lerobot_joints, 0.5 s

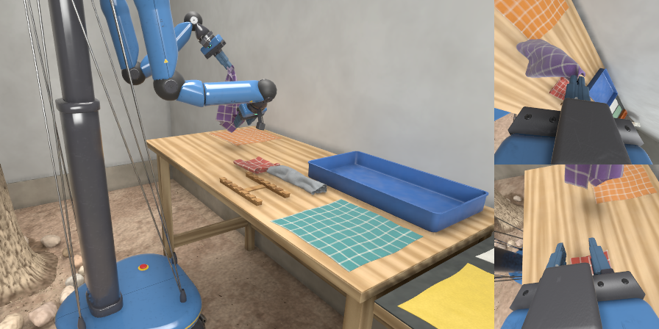R joints 16 0 92 50 -99 -101, 442 -140 176, 8 77 -64, 100 -4 8, 45. L joints -16 3 133 6 -97 60, 499 75 376, 57 -26 -78, 47 -67 58, 2. Torso joints 843. Base. Camera -301 -1316 478, 52 79 -32, 84 -54 1
{"right_j1.pos": 15.6, "right_j2.pos": 0.2, "right_j3.pos": 91.7, "right_j4.pos": 50.3, "right_j5.pos": -98.7, "right_j6.pos": -100.7, "right_grip.pos": 48, "left_j1.pos": -15.6, "left_j2.pos": 2.9, "left_j3.pos": 133.2, "left_j4.pos": 5.8, "left_j5.pos": -97.3, "left_j6.pos": 59.7, "left_grip.pos": 3, "t1.pos": 843.5, "forward.pos": 0.0, "left.pos": 0.0, "turn_left.pos": 0.0}

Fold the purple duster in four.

{"right_j1.pos": 15.6, "right_j2.pos": 0.2, "right_j3.pos": 91.8, "right_j4.pos": 50.3, "right_j5.pos": -98.7, "right_j6.pos": -100.7, "right_grip.pos": 48, "left_j1.pos": -12.3, "left_j2.pos": 1.9, "left_j3.pos": 133.5, "left_j4.pos": 11.6, "left_j5.pos": -96.1, "left_j6.pos": 74.9, "left_grip.pos": 0, "t1.pos": 843.5, "forward.pos": 0.0, "left.pos": 0.0, "turn_left.pos": 0.0}
